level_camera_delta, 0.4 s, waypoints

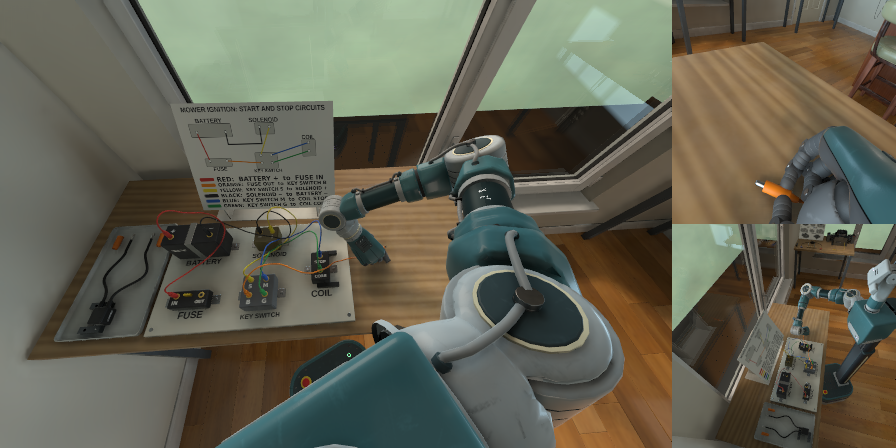R 134 640 303, 36 90 25, 56 0 -83, 0, tips 18 36 106, 19 57 108, 7 44 64, -10 41 57, -22 41 52. Base. Head -29 57. Camera 646, 0 84 54, 100 0 0

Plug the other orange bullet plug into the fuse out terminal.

R481440495500507507500t500502500i500498499m500501502r500501502l500500500 B500500500 E501500
